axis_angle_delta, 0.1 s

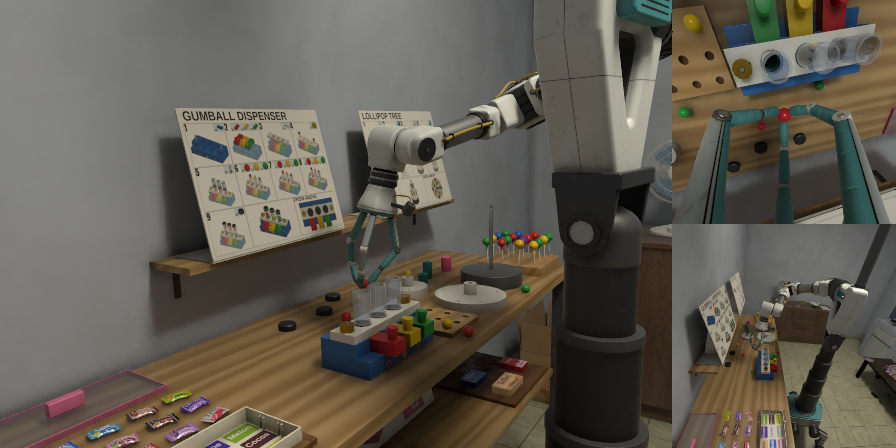R 494 -19 926, 12 20 -97, 49 84 23, 17, tips 0 -14 199, 13 8 199, -13 8 199. Base. Camera -308 808 1235, 72 -68 -16, -69 -72 -4

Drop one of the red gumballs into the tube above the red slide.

position: -3.6 4.5 3.1; rotation: -0.64 0.57 0.51 1.0; gripper: 0.2; thumb: 0.0 0.9 -0.3; index: -1.3 -0.7 -0.5; middle: 1.3 -0.8 -0.5
base: 0.0 0.0 0.0
